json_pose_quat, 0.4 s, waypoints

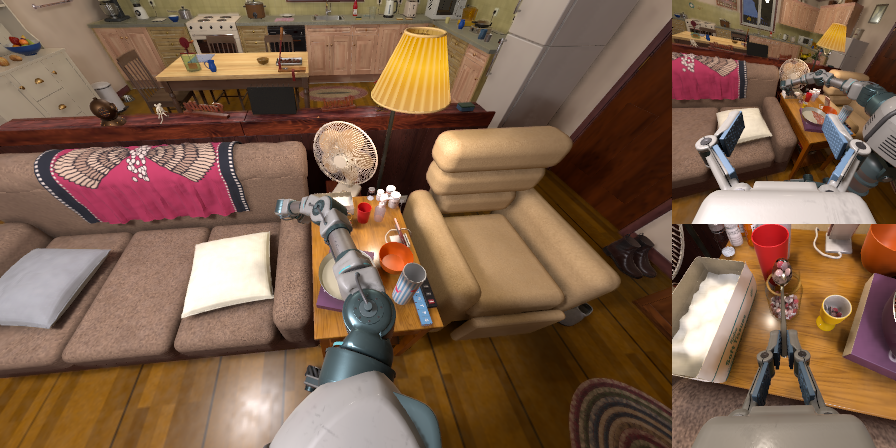R 331 -734 95, -66 -45 -60, -57 82 0, 8. L 476 193 531, 6 -100 -7, -98 -7 17, 96. Base. Head -72 50. Camera 64 -76 914, 19 -61 -77, -95 -31 0
{"right": {"position": [0.331, -0.734, 0.095], "rotation": [0.426, 0.269, -0.854, 0.131], "gripper": 0.008}, "left": {"position": [0.476, 0.193, 0.531], "rotation": [0.508, 0.572, -0.456, 0.455], "gripper": 0.096}, "base": [0.000, 0.000, 0.000], "head": [-1.259, 0.874]}

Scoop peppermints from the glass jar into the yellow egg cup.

{"right": {"position": [0.329, -0.733, 0.093], "rotation": [0.428, 0.269, -0.853, 0.132], "gripper": 0.000}, "left": {"rotation": [0.508, 0.571, -0.457, 0.455]}, "base": [0.000, 0.000, 0.001], "head": [-1.257, 0.874]}
